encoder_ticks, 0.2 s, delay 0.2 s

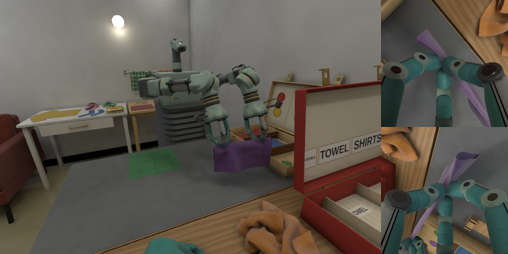R joints 95 11 -88 60 -127 90 36, 705 -41 195, 39 10 -92, -90 22 -36, 5, tips 0 -7 146, 10 7 147, -11 8 147. L joints 101 11 -104 52 -118 87 6, 730 119 195, 39 7 -92, 91 -21 36, 5, tips 0 6 145, 10 -7 147, -10 -7 147. Torso joints 289. Base. Camera 1226 -367 484, -88 33 -34, 36 93 -3
3134,2169,1041,2727,599,3070,2456,5,0,-7,146,10,7,147,-11,8,147,3201,2169,864,2634,709,3035,2113,5,0,6,145,10,-7,147,-10,-7,147,289,0,0,2048

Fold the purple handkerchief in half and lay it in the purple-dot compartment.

3114,2145,1072,2707,533,3001,2550,2,0,-3,144,10,5,147,-10,6,147,3188,2160,868,2573,685,2952,2061,1,0,2,144,10,-6,146,-10,-6,147,290,0,0,2048
